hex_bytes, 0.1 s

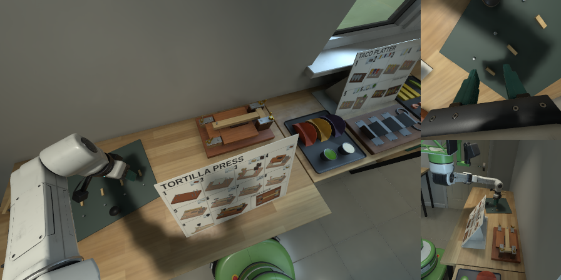R -316 528 118, 0 100 -1, -99 0 14, 46. Base. Head -17 63. Camera 620, 0 89 45, 100 0 0

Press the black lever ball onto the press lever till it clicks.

90B83A8018097FB812827800800800800800
